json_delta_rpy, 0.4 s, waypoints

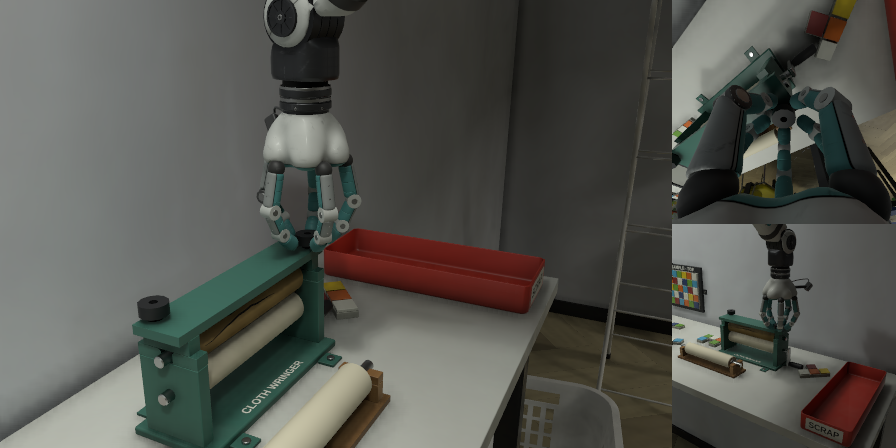R 679 -115 153, 0 0 -100, -100 2 0, 35, tips 0 -26 146, 24 -8 146, 15 20 146, -15 21 147, -25 -8 146. Camera 327 531 409, 41 -85 -32, -90 -44 0

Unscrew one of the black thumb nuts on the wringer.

{"arm": {"position": {"x": 0.1, "y": -0.1, "z": 0.0}, "rotation": {"roll": -0.1, "pitch": 0.1, "yaw": 0.2}, "grip": 0.17, "thumb": {"thumb_x": 0.0, "thumb_y": 4.6, "thumb_z": 0.6}, "index": {"index_x": -4.0, "index_y": 1.0, "index_z": 1.0}, "middle": {"middle_x": -1.5, "middle_y": -2.5, "middle_z": 1.0}, "ring": {"ring_x": 3.1, "ring_y": -4.7, "ring_z": 0.0}, "little": {"little_x": 4.1, "little_y": 1.5, "little_z": 0.6}}}
